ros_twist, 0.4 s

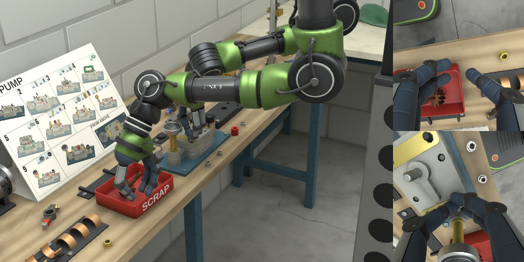R 418 49 883, 0 0 -100, -94 34 0, 0, tips 0 -7 145, 12 -3 144, -12 10 147. L 373 353 892, 0 0 -100, 27 96 0, 20, tips 0 19 145, 12 -18 147, -12 -18 147. Base. Camera -284 1150 1578, 47 -75 -47, -86 -51 -3

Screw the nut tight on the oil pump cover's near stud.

right_twist: {linear: {x: 0.000, y: -0.002, z: -0.002}, angular: {x: -0.01, y: -0.01, z: -0.54}}
right_gripper: {position: 0.000}
right_thumb: {thumb_x: 0.000, thumb_y: 0.000, thumb_z: 0.000}
right_index: {index_x: 0.000, index_y: 0.000, index_z: 0.000}
right_middle: {middle_x: 0.000, middle_y: 0.000, middle_z: 0.000}
left_twist: {linear: {x: 0.000, y: 0.000, z: 0.000}, angular: {x: 0.00, y: 0.00, z: 0.00}}
left_gripper: {position: 0.020}
left_thumb: {thumb_x: 0.000, thumb_y: 0.000, thumb_z: 0.000}
left_index: {index_x: 0.000, index_y: 0.000, index_z: 0.000}
left_middle: {middle_x: 0.000, middle_y: 0.000, middle_z: 0.000}
cmd_vel: {linear: {x: 0.000, y: 0.000}, angular: {z: 0.000}}
